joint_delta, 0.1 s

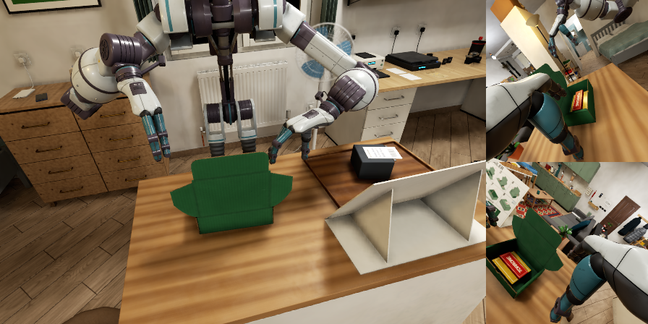R joints 49 50 -28 121 52 -84 26, 638 -236 278, 9 2 -100, 94 32 9, 119, tips 22 -14 152, 30 128 154, 6 130 154. L joints 40 50 -34 110 91 -56 -37, 604 141 159, 11 -32 -94, -33 88 -34, 119, tips 22 14 152, 30 -128 154, 5 -130 155. Torso joints 563. Base. Camera 1293 -69 640, -81 7 -57, 13 99 -5

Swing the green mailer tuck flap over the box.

R501498498498499500499499t500503501i500500500m500499500 L500500500499500500500500t500497501i500499500m500500500 B500500500
